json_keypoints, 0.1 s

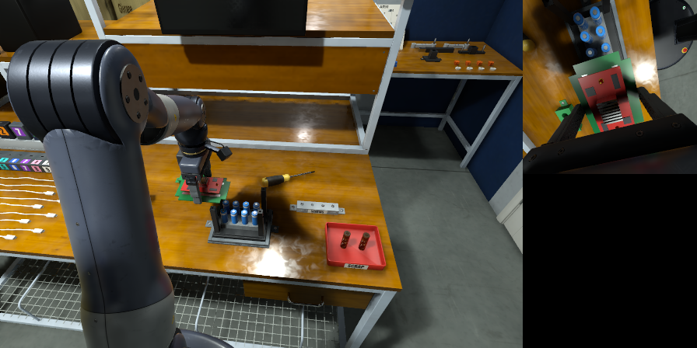R 500 51 171, -1 1 -100, -100 -1 1, 91. Base. Camera -9 -187 710, 72 11 -68, 13 -99 -3
{"arm": {"points": [501.2, 50.0, 290.8, 555.4, 52.0, 170.2, 444.2, 50.7, 171.5]}, "base": [0.0, 0.0, 0.000]}

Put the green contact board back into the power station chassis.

{"arm": {"points": [501.9, -1.2, 290.2, 551.4, 0.2, 169.7, 449.7, -1.0, 170.8]}, "base": [-0.1, 0.0, 0.000]}
